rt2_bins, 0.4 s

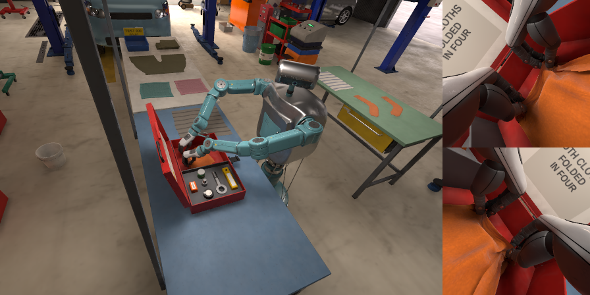R 678 -104 33, 16 1 -99, 93 34 15, 0, tips 19 41 123, 22 55 125, 5 45 124. L 678 -1 33, 16 0 -99, -92 35 -15, 0, tips 17 -37 124, 22 -50 126, 4 -44 124. Base. Camera 890 869 1030, -32 -66 -68, -93 36 9

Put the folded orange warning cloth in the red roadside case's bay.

0 127 128 130 128 128 128 219 124 87 144 130 160 138 127 157 135 127 128 129 128 128 128 224 124 169 143 131 89 140 127 100 135 128 128 128
